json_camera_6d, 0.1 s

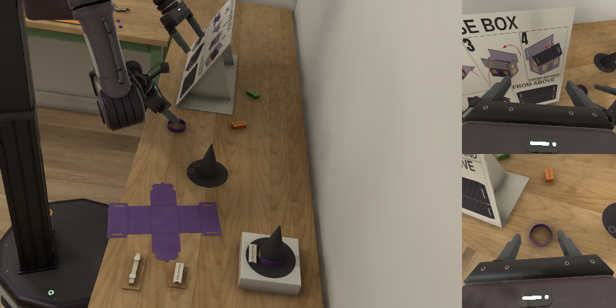R -186 -130 1556, 50 48 72, 38 62 -68, 73. L -120 -364 1625, 57 76 32, -33 57 -76, 110. Base. Camera 965, 13 -77 -63
{"right": {"position": [-0.186, -0.130, 1.556], "rotation": [0.776, -0.617, -0.130, 0.380, 0.622, -0.684], "gripper": 0.073}, "left": {"position": [-0.120, -0.364, 1.625], "rotation": [0.756, -0.326, -0.567, -0.325, 0.565, -0.758], "gripper": 0.110}, "base": [0.000, 0.000, 0.000]}

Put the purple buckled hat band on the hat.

{"right": {"position": [-0.186, -0.129, 1.556], "rotation": [0.776, -0.617, -0.129, 0.381, 0.622, -0.684], "gripper": 0.073}, "left": {"position": [-0.120, -0.364, 1.625], "rotation": [0.756, -0.326, -0.568, -0.326, 0.565, -0.758], "gripper": 0.110}, "base": [0.000, 0.000, 0.000]}
